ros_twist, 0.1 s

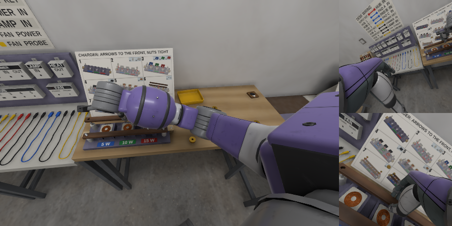R 541 -68 88, 1 1 -100, 90 -44 1, 16, tips 16 31 124, 23 62 126, 7 62 125, -10 43 55. L 240 360 378, 0 0 -100, -100 0 0, 96, tips 15 12 123, 21 -106 124, 4 -106 125, -13 -107 122. Base. Head -32 49. Camera 148 -41 503, 56 -35 -75, -53 -85 0

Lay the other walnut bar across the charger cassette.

right_twist: {linear: {x: 0.002, y: 0.001, z: -0.019}, angular: {x: 0.00, y: 0.00, z: 0.00}}
right_gripper: {position: 0.002}
right_thumb: {thumb_x: 0.000, thumb_y: 0.000, thumb_z: 0.000}
right_index: {index_x: 0.000, index_y: 0.000, index_z: 0.000}
right_middle: {middle_x: 0.000, middle_y: 0.000, middle_z: 0.000}
right_ring: {ring_x: 0.000, ring_y: 0.000, ring_z: 0.000}
left_twist: {linear: {x: 0.000, y: 0.000, z: 0.000}, angular: {x: 0.00, y: 0.00, z: 0.00}}
left_gripper: {position: 0.096}
left_thumb: {thumb_x: 0.000, thumb_y: 0.000, thumb_z: 0.000}
left_index: {index_x: 0.000, index_y: 0.000, index_z: 0.000}
left_middle: {middle_x: 0.000, middle_y: 0.000, middle_z: 0.000}
left_ring: {ring_x: 0.000, ring_y: 0.000, ring_z: 0.000}
cmd_vel: {linear: {x: 0.000, y: 0.000}, angular: {z: 0.00}}
head: {pan: 0.00, tilt: 0.00}
